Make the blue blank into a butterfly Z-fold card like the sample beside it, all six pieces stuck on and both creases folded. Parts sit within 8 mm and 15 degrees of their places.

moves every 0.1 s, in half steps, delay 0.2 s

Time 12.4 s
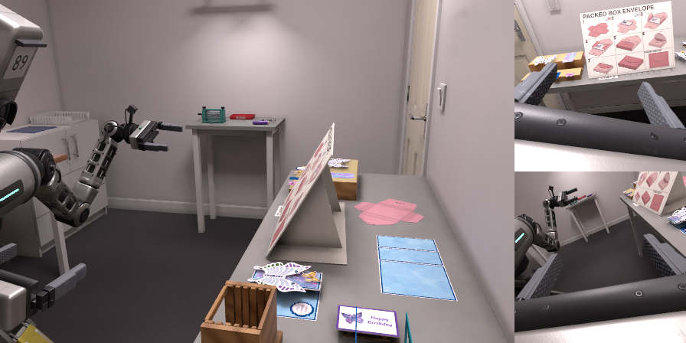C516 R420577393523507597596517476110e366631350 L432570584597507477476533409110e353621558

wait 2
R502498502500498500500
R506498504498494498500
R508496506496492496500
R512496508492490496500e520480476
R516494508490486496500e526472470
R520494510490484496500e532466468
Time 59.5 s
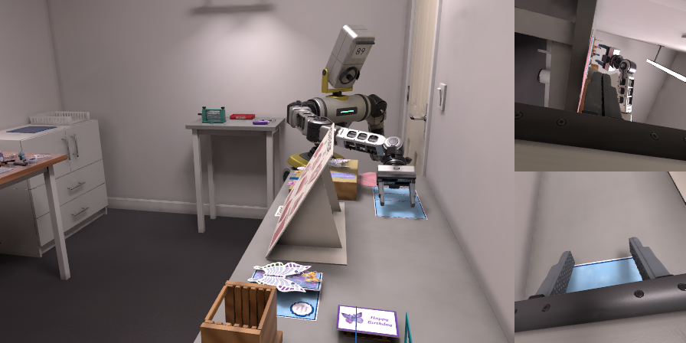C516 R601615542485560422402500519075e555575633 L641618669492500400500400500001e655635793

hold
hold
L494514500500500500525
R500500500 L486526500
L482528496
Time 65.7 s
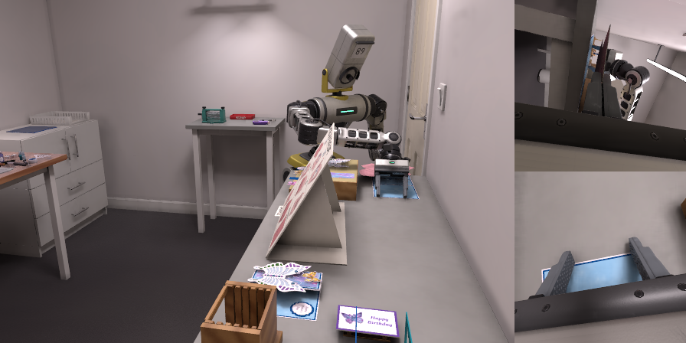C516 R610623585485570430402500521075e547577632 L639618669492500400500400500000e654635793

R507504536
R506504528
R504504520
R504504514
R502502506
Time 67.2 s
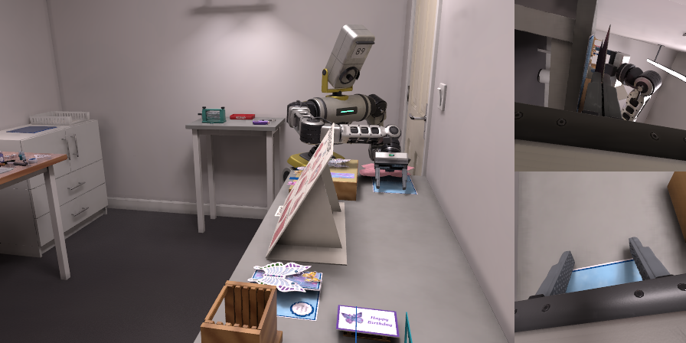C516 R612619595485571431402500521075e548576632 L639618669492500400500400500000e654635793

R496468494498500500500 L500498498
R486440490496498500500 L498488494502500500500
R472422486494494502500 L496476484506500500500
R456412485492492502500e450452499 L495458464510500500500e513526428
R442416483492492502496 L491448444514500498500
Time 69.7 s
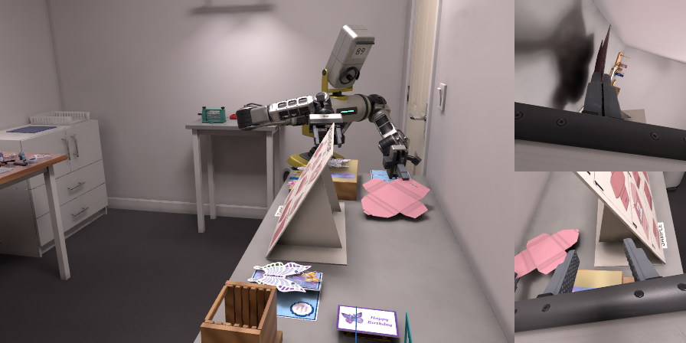C516 R557579587499554416400501501061e490566652 L618607575499532405500405468000e645603693

hold
hold
L500508500
L500514500
L500514500
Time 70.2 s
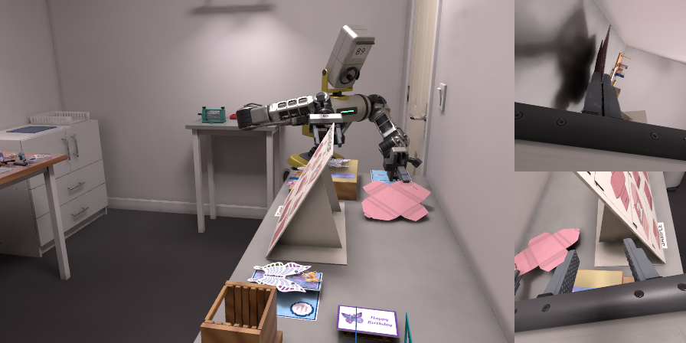C516 R557579587499554416400501501061e490566652 L618608574499532405499405468000e645600692

L500508500500500500526
L500504500
hold
hold
L500502500502500500500
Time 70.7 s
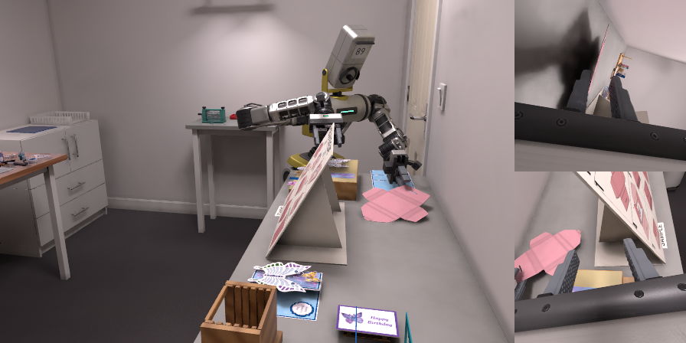C516 R557579587499554416400501501061e490566652 L618610574499532405499405468027e644601692

L500514506512500500500
L500528514522500500500
L500534518526500500500
L502532522522500500500
L500522528514500500500
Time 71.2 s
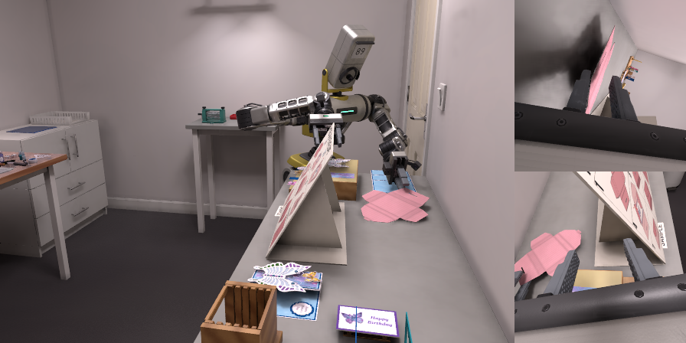C516 R557579587499554416400501501061e490566652 L617614576499542409500409458027e644600692

L502512532
L499502536
L501494538
L502482532498496500500
L500468524496490500500
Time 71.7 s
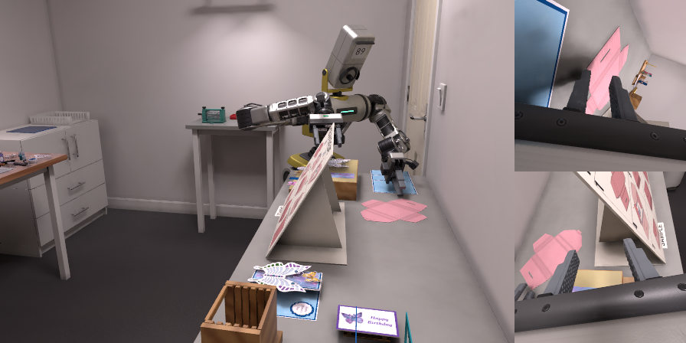C516 R557579587499554416400501501061e490566652 L618618584499550413500413450027e648604695

L492442528492484498500
L481420538486480498500
L469412548482480498500
L459416555480484498500
L451428565480490498500
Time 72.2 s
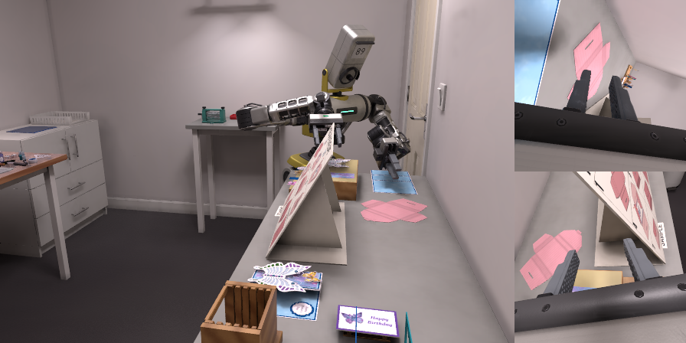C516 R557579587499554416400501501061e490566652 L615604593511543410505410458027e650607696

L449444575484496498500
L451458587488502498500
L455470593490508498500
L463484597494512498500
L473494594498514498500
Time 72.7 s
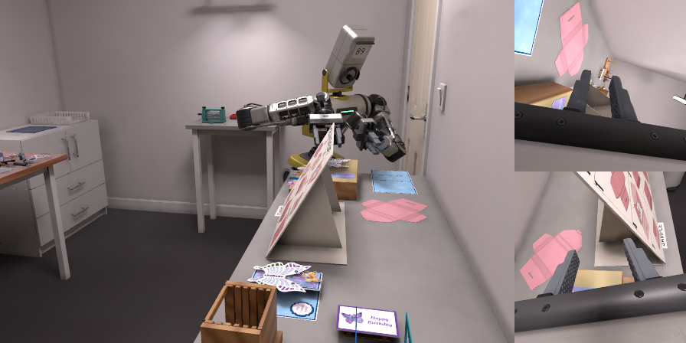C516 R557579587499554416400501501061e490566652 L602587614515529405505404472027e645610698

L485498572500510500500
L493502544502508500500
L498504520
L498502506
hold
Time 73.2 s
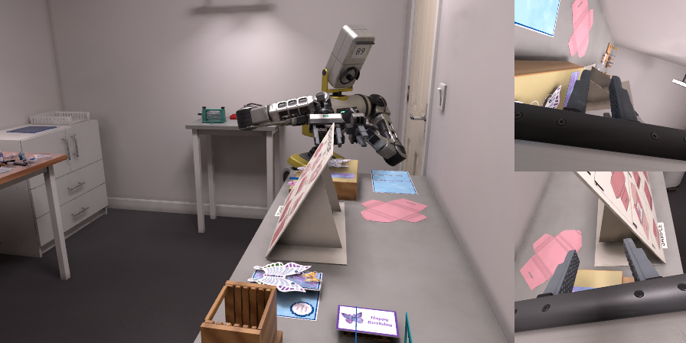C516 R557579587499554416400501501061e490566652 L597586633506527404502404473027e648616702

hold
L500500500
hold
B499500503
B497500513
B493500527
R502500500 L502500500 B489500541
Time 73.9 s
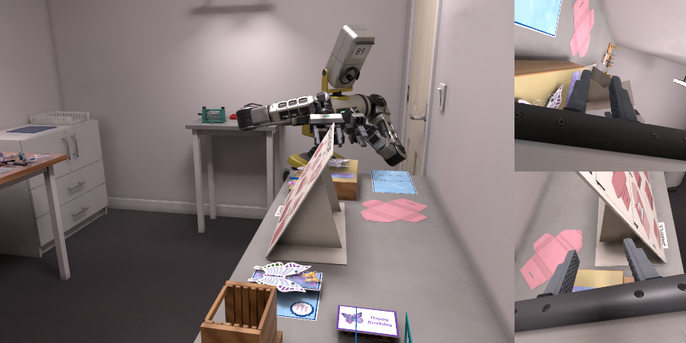C516 R558579587500554416400501501061e490566652 L598586633507527404502404473027e648616702

B485499552
R502500500 B483499562
R502500500 L502500502 B482499569
B481499572
L502500500500498500500 B480498573
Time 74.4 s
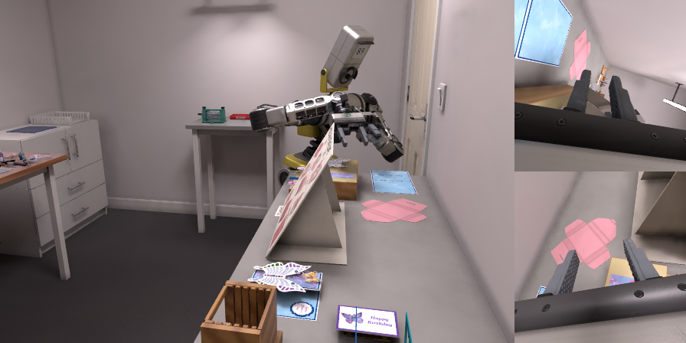C516 R584579591515554418402501482061e503566643 L614586644524527407507404474027e650616719

B481498571
B482499566
B485500558
L498500500 B487500548
L498500498 B491499536
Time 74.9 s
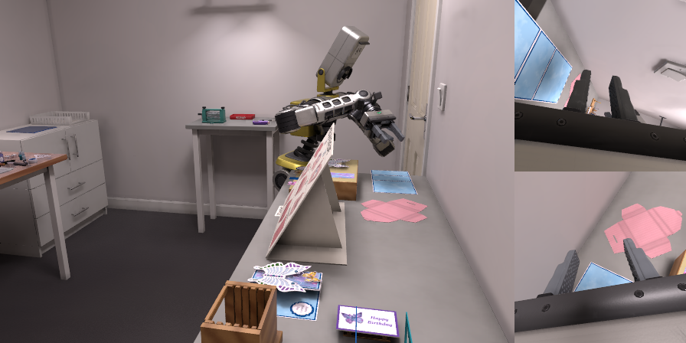C516 R618579605536554424410500457061e527566633 L634586664549527417514404476027e648616746

R498500500 B494499522
R498500498
R496500498 L498500498500502500500
hold
L500500500500500500500
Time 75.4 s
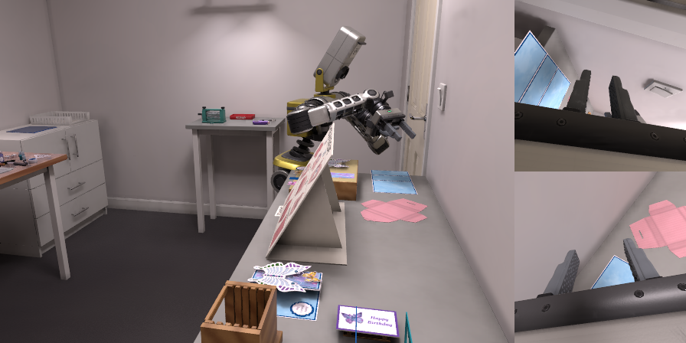C516 R628579611543554428414500449061e537566631 L638586672556527422516404478027e645616757

hold
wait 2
R500496500 L500496500
R500484500e500484500 L500484500e500484500
R500470500e500468500 L500470500e500468502
R500458500e500458500 L500458500e500458500
